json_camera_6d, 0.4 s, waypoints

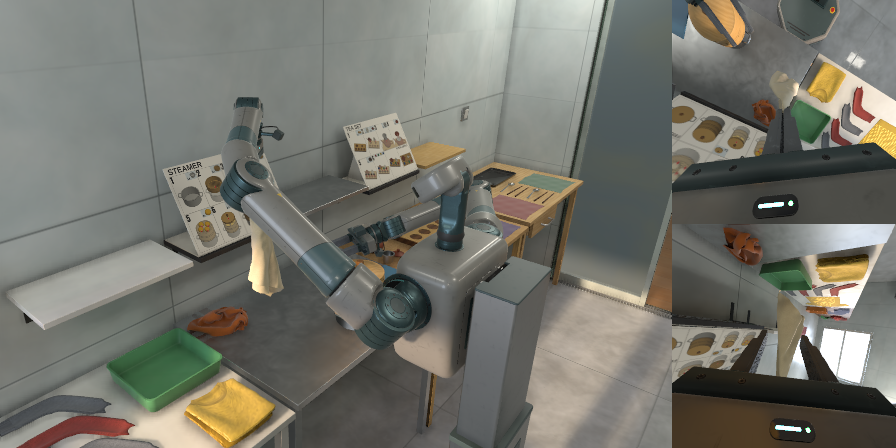R -41 103 1737, -91 36 -21, 35 38 -86, 60. L -244 -78 1554, -1 92 40, -6 40 -91, 2. Base. Camera 1126, 1 -92 -40
{"right": {"position": [-0.041, 0.103, 1.737], "rotation": [0.226, 0.853, 0.470, 0.345, 0.381, -0.858], "gripper": 0.060}, "left": {"position": [-0.244, -0.078, 1.554], "rotation": [0.998, 0.034, -0.054, -0.064, 0.400, -0.914], "gripper": 0.002}, "base": [0.000, 0.000, 0.000]}

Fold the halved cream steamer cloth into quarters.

{"right": {"position": [-0.041, 0.102, 1.737], "rotation": [0.226, 0.853, 0.470, 0.345, 0.381, -0.858], "gripper": 0.060}, "left": {"position": [-0.244, -0.080, 1.551], "rotation": [0.923, 0.163, -0.349, -0.385, 0.365, -0.848], "gripper": 0.000}, "base": [0.000, 0.000, 0.000]}
